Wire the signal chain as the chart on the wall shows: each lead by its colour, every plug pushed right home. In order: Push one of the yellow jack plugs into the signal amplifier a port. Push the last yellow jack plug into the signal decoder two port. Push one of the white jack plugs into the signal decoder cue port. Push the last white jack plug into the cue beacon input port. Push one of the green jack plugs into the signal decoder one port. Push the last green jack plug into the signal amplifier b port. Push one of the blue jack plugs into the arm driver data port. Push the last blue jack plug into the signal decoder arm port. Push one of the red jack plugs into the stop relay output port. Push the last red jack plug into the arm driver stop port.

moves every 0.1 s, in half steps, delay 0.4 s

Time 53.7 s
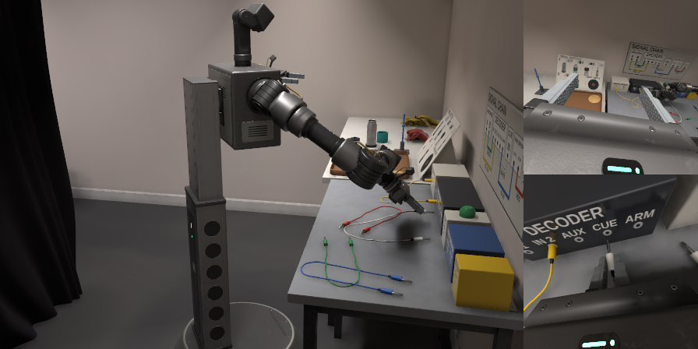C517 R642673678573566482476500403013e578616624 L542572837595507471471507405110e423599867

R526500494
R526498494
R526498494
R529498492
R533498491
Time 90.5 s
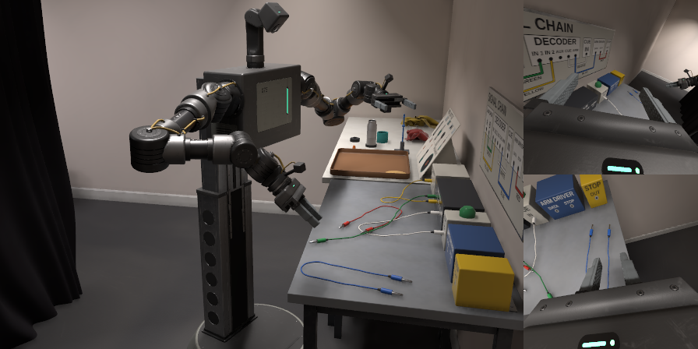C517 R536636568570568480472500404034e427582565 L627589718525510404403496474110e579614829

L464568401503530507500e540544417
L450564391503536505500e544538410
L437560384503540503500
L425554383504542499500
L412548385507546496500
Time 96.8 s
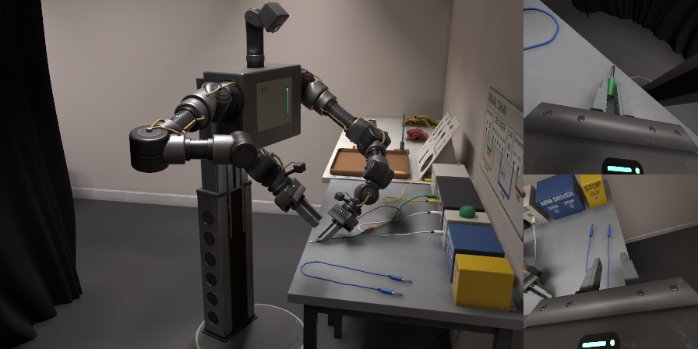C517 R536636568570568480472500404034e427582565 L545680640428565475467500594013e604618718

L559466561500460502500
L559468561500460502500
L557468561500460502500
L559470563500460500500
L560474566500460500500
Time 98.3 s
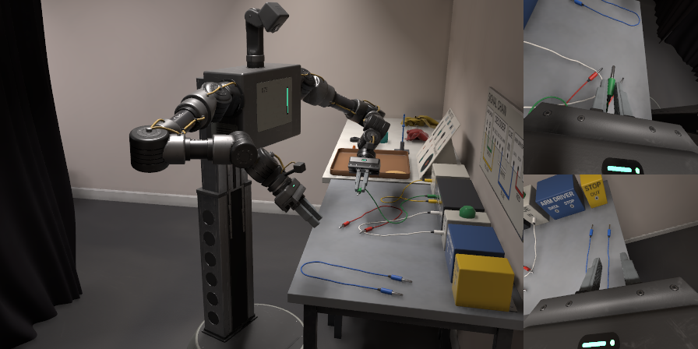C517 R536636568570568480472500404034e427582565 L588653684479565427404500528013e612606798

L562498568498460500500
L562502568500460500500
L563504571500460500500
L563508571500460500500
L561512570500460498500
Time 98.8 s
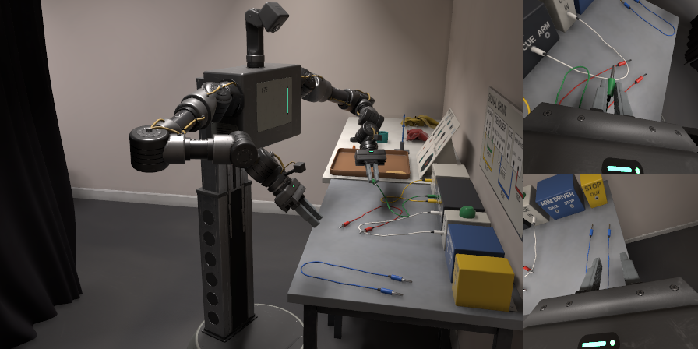C517 R536636568570568480472500404034e427582565 L604651701506565424400500492013e604594818

L561518572500460498500
L561520572500460500500
L563520573500460500500
L563520573500460498500
L561522574500458498500
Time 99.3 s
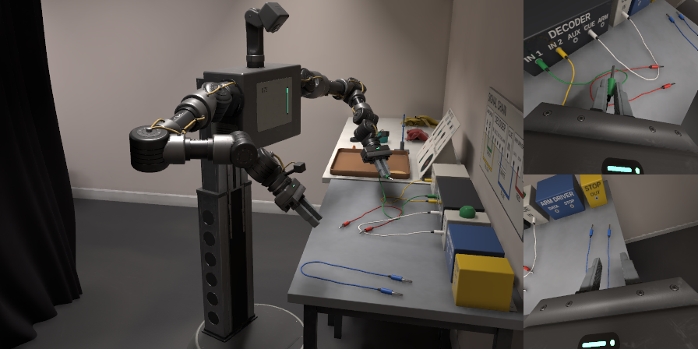C517 R536636568570568480472500404034e427582565 L620653719532565431409500458013e598583828

L561522574500458500500
L561522574500460500500
L560522570500460500500
L556524559502460500500
L554524542502460500500
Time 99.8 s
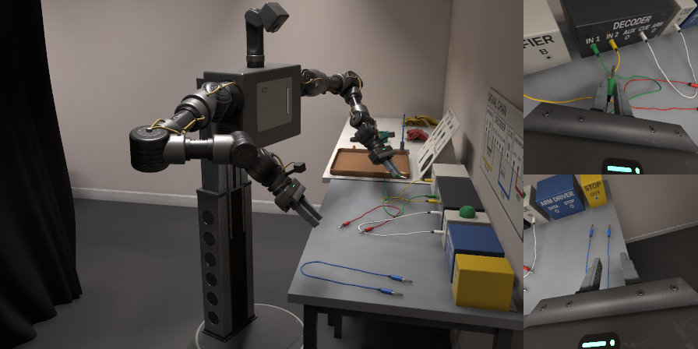C517 R536636568570568480472500404034e427582565 L635658738554565446429500429013e595578831

L552526523500460498500
L547526509500462498500
L535520500500470500500
L521512497500480500500
L511506498500490500500
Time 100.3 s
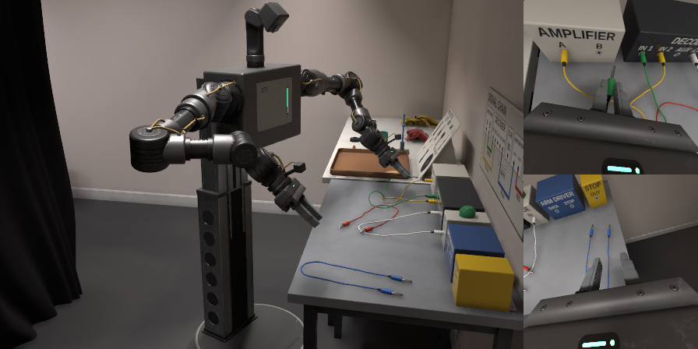C517 R536636568570568480472500404034e427582565 L650664752569565468458500409013e596583830

L504502499500496500500
hold
L500500500
hold
hold
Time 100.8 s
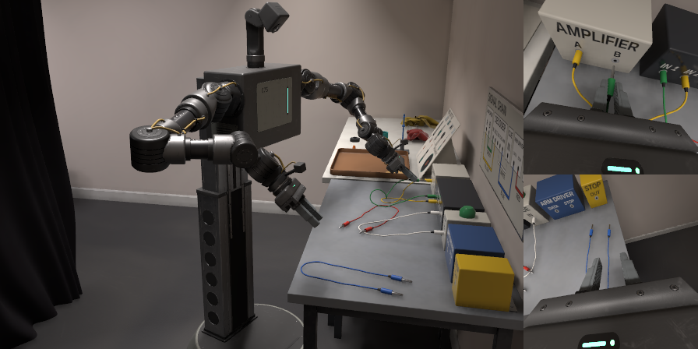C517 R536636568570568480472500404034e427582565 L657668753574565482476500403013e597591826

L510514494e507510489
L521528489
L530528487
L533522489
L535512490
L535504490
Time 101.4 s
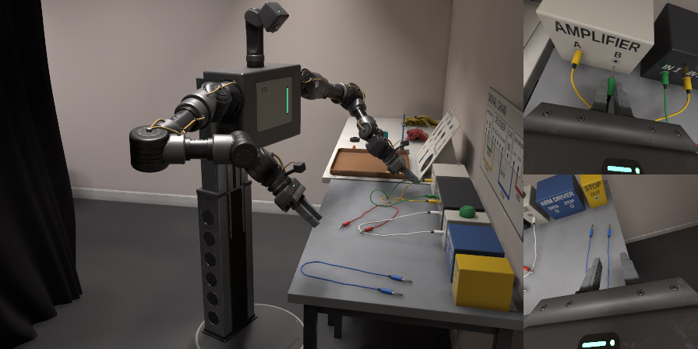C517 R536636568570568480472500404034e427582565 L659671751574565482476500403013e598594824

L533498491
L532498493
L532498493
L537500492
L530500495
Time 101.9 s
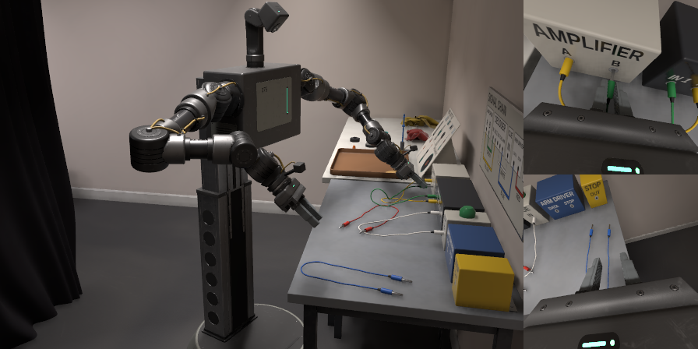C517 R536636568570568480472500404034e427582565 L667674749574565482476500403013e600598820

hold
hold
hold
hold
L506500499
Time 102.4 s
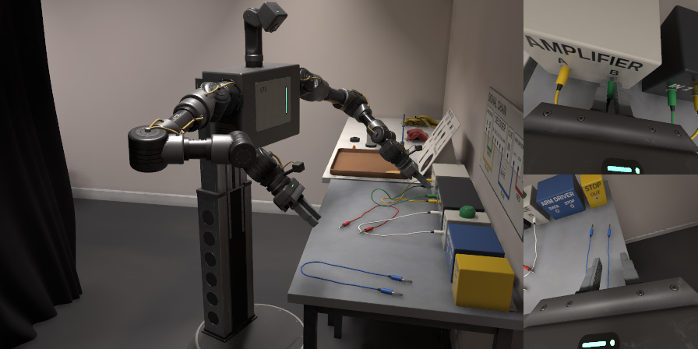C517 R536636569570568480472500404034e427582565 L670674748573566482476500403013e601599818

L500500500
hold
L498500500500500498500
hold
hold
L500500500500500500515
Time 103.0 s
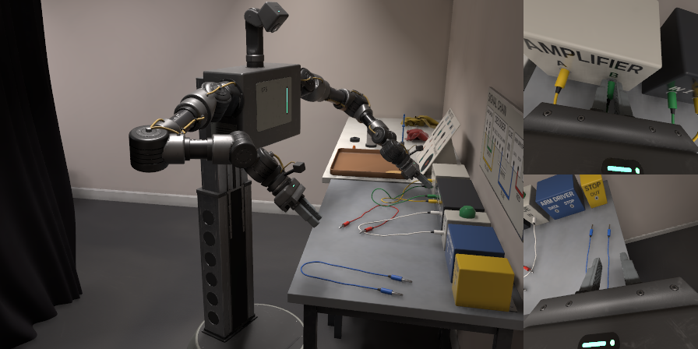C517 R536636568570568480472500404034e427582565 L671674748573566482476500403013e601599819

hold
hold
hold
hold
hold
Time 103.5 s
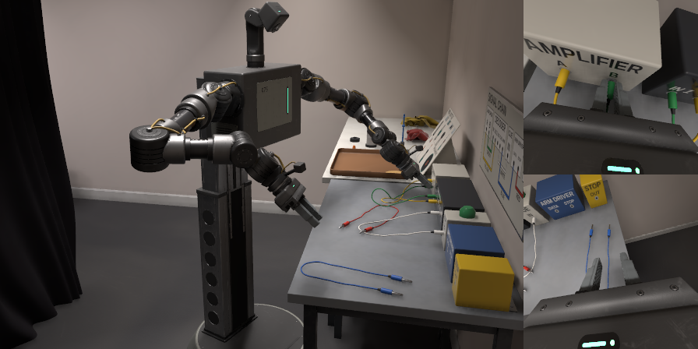C517 R536636568570568480472500404034e427582565 L671674748573566482476500403021e601599819

L491500502
L487500503
L489500504
L496500501
hold
hold
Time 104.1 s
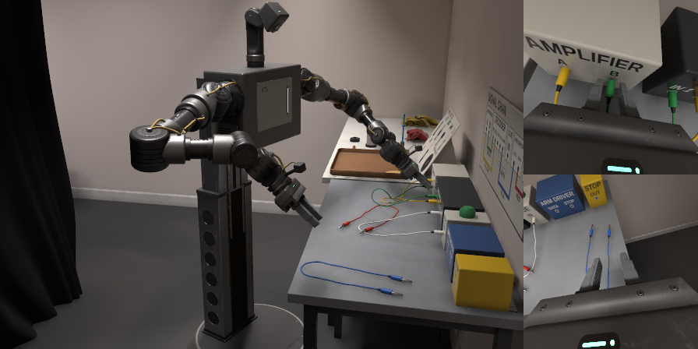C517 R536636568570568480472500404034e427582565 L669674749573566483477500403028e601599819

L500500500498500500472
hold
hold
hold
hold
hold
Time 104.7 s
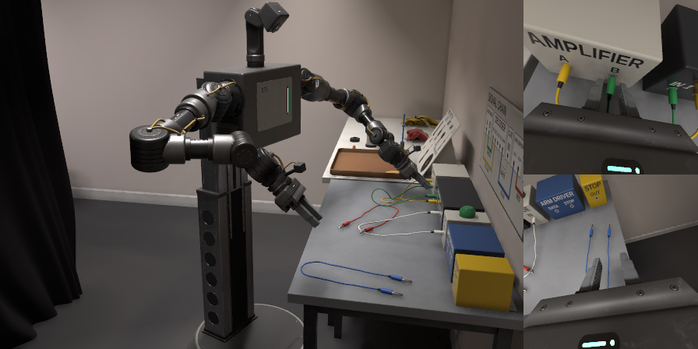C517 R536636568570568480472500404034e427582565 L669674749574565482477500403028e600598820

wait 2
L506500499
L513500497
L520500494
L524500495500500498500
hold
L515500497
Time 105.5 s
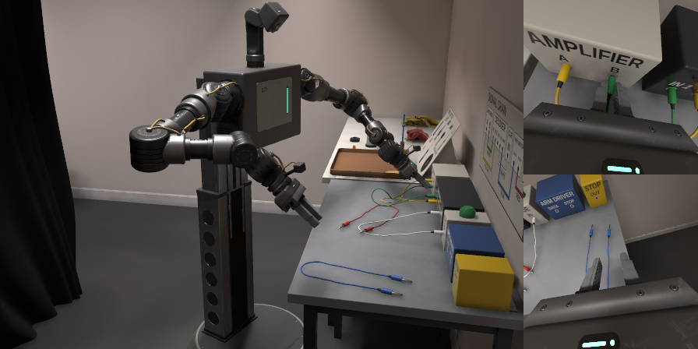C517 R536636568570568480472500404034e427582565 L669674749573565482476500403013e601599819

hold
hold
L504500499
L496500501
L493500503
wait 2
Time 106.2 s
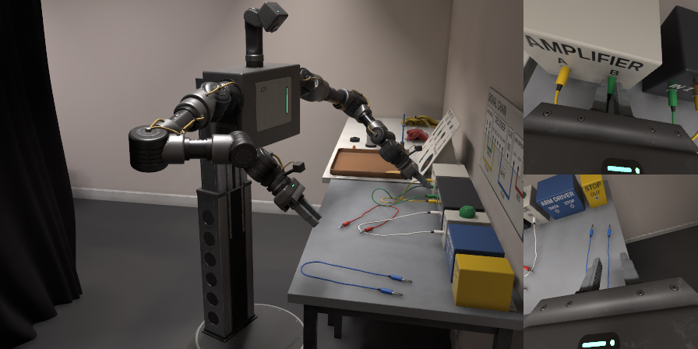C517 R536636569570568480472500404034e427582565 L670674748573566482476500403013e601599819

hold
hold
L494498501500500500521
L494498501
hold
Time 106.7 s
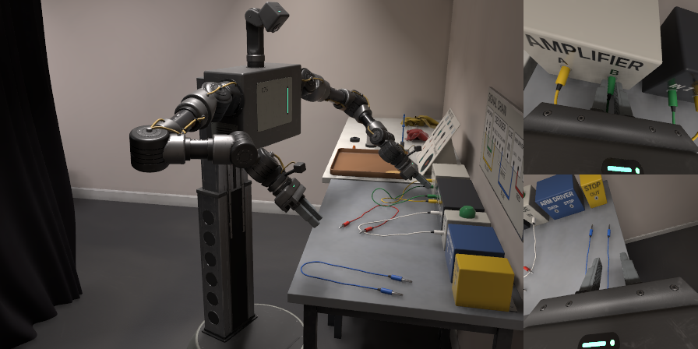C517 R536636568570568480472500404034e427582565 L670674748574565482476500403013e601599819

hold
hold
hold
hold
hold
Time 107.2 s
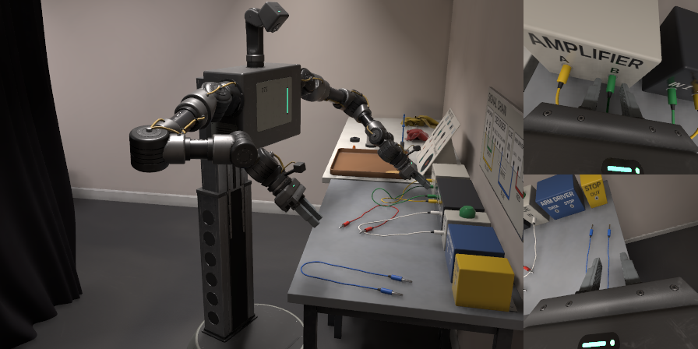C517 R536636569570568480472500404034e427582565 L669674749574565482477500403034e600599820

L487480503
L472460504500502500500
L460438497500508500500
L452426485500514502500
L453422462501522502500
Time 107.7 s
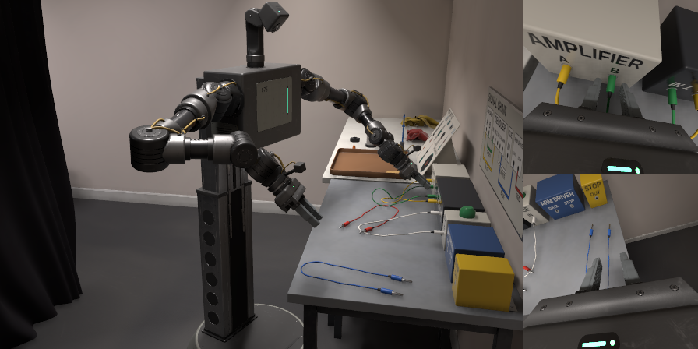C517 R536636568570568480472500404034e427582565 L668673749574565482477500403034e600598820

L458430445501530502500
L462438433501536502500
L463444432501536502500
L465448432500536502500
L463454432500538502500
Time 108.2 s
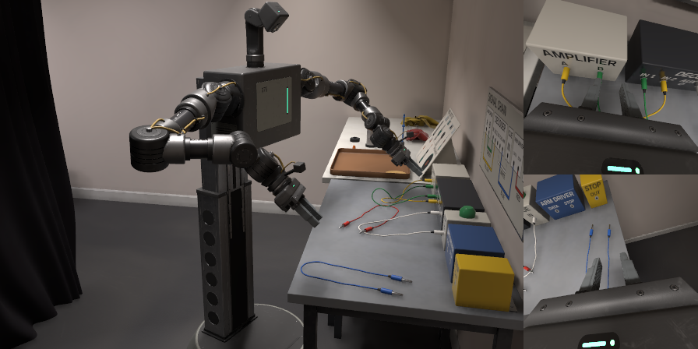C517 R536636568570568480472500404034e427582565 L657655742570565472462500407034e600586825

L463458432501538502500
L463462432501538502500
L464468434501536502500
L465474440501532502500
L472480452500526500500
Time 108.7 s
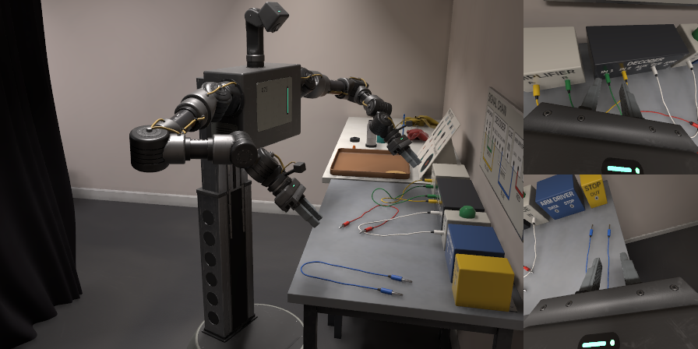C517 R536636568570568480472500404034e427582565 L648643725557567452435500424034e603584823

L483488469500518500500
L491494486
L497496493500504502500
hold
hold
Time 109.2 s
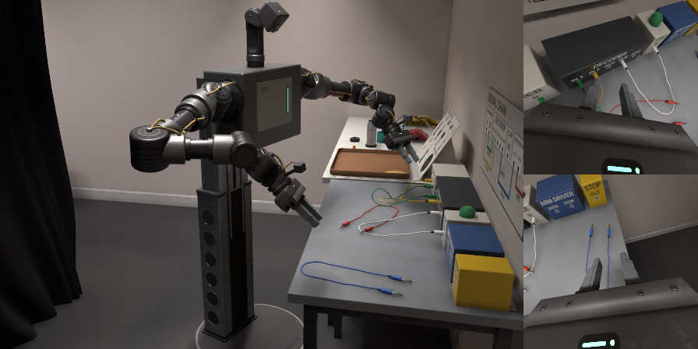C517 R536636568570568480472500404034e427582565 L640637712542568440418500443034e607587817

hold
B500500504
B500500516
B500500532
R503500503 L501500504 B500500547
B500500558
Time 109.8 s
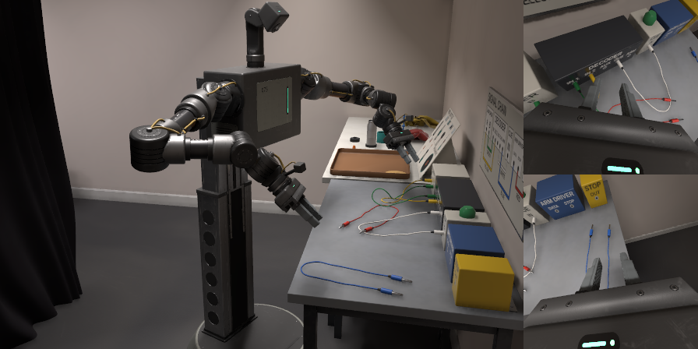C517 R536636568570568480472500404034e427582565 L640636711541568439417500444034e607587817

R503498503 L499502504 B500500566
R501498502 B500500568
L498500501 B500500566
B500500559
L500498500 B500500548
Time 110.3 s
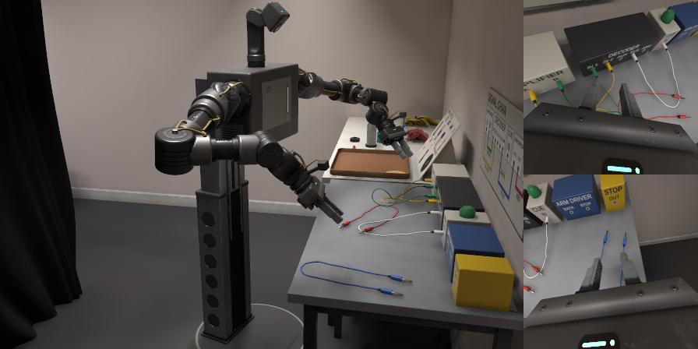C517 R559636579573568491488500401034e456582557 L639636736550568446427500432034e587587838

R499500498 L500498498 B500500533
B500500516
R497500495 L501500494
hold
hold
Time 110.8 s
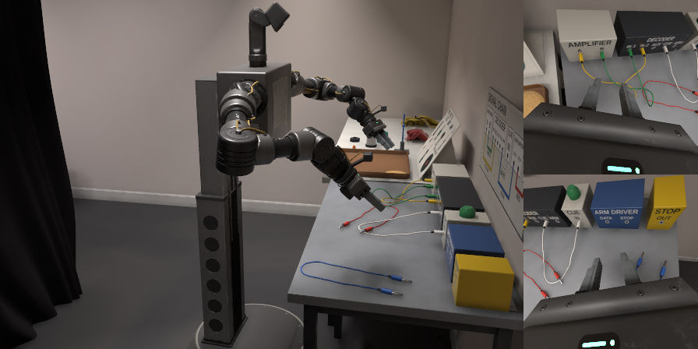C517 R587636599573568507510500400034e488582555 L630636770560568458443499418034e560587856

R500500500
hold
hold
hold
R489516479500510498500
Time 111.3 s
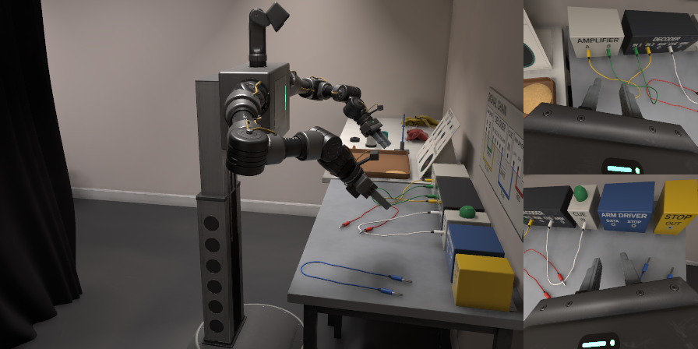C517 R589636600573568508511500401034e489582555 L630636771561568459445500417034e560587856

R475534457500520498500
R462548435501528496500
R456556426499532496500
R453560421499534496500
R455560421499534496500
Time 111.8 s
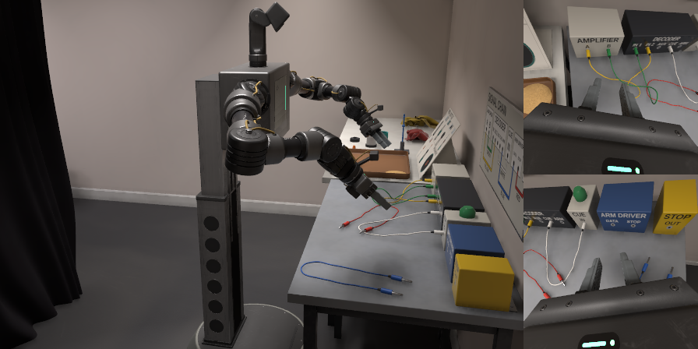C517 R588638598573568505507500400034e485582555 L630636771561568459445500417034e560587856

R455562421499534496500
R456564424499534496500
R466568428497534495500
R479568440499530496500
R495558460499522498500
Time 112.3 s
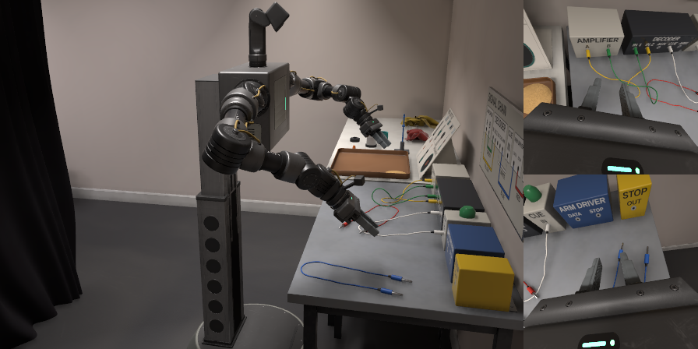C517 R577653579574566484479500402034e475581555 L630636771561568459445500417034e560587856

R507540479498514500500
R508524494500508500500
R504510499
hold
R500500500
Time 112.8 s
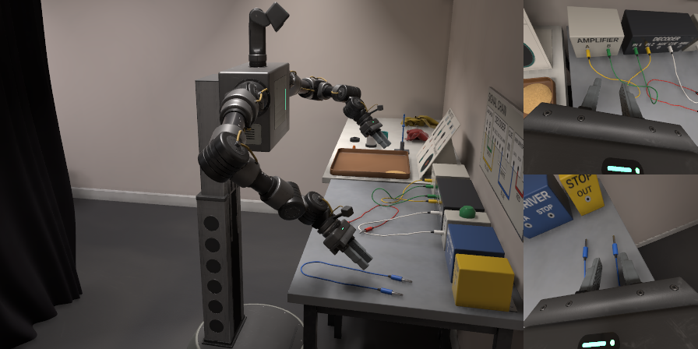C517 R571669564570563466456500410034e476589557 L630636771561568459445500417034e560587856

hold
hold
hold
hold
R501498502
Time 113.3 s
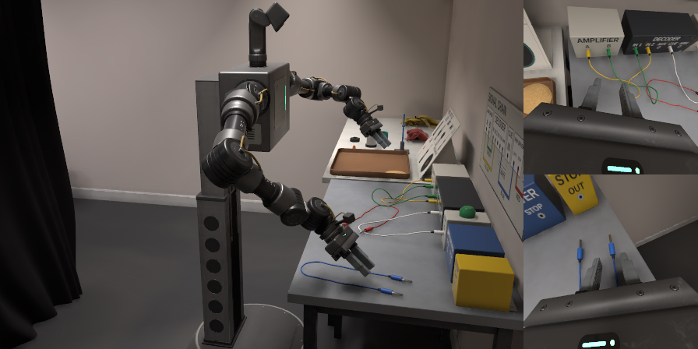C517 R572671563569563464454500411034e477590557 L630636771561568459445500417034e560587856

hold
R501500502
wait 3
R517516490
R533532481500502500500
R544544478
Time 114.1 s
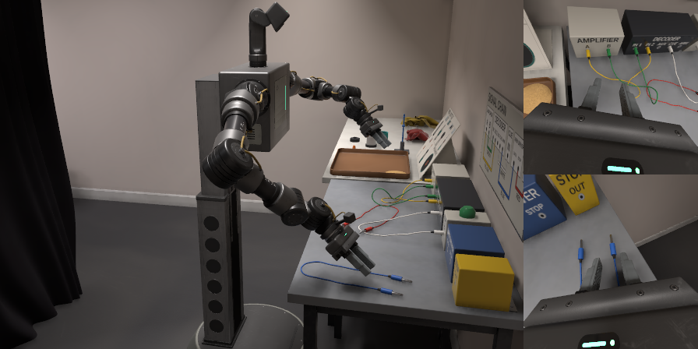C517 R572671564569563464454500411034e477591557 L630636771561568459445500417034e560587856

R542548477
R535542482e535532510
R524532487
R512518493
R504510499
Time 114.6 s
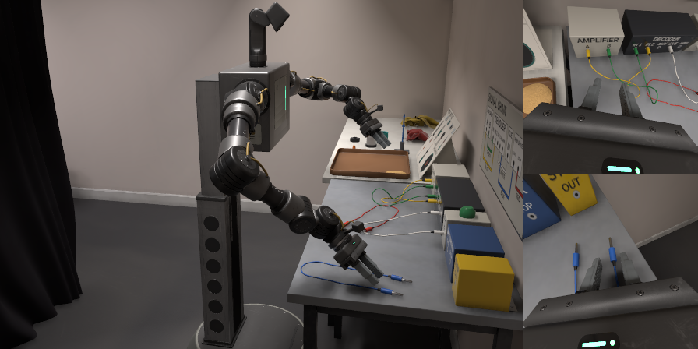C517 R580679560569563464453500412034e483598559 L630636771561568459445500417034e560587856

hold
hold
R500504500500500500500
hold
hold
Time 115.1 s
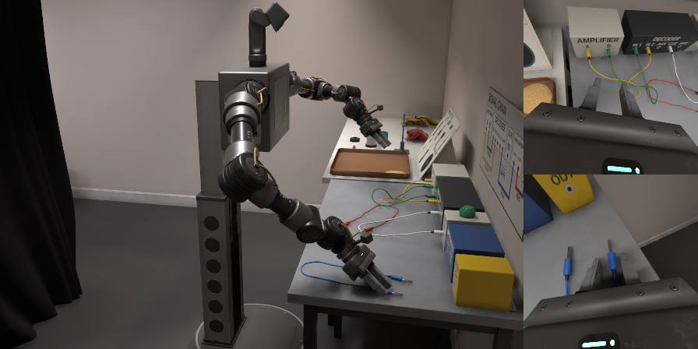C517 R583683558569563464453500412034e486601560 L630636772561568459445500417034e560587856

R500504500500500500466
hold
hold
hold
hold
hold
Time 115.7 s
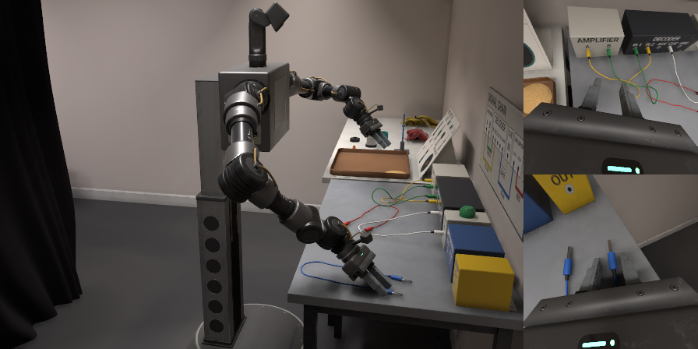C517 R583683558569563463453500412025e486602560 L630636772561568459445500417034e560587856

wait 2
R502478500
R505450505
R515428522500498500500
R528424546500494500500
R543432568500490500500
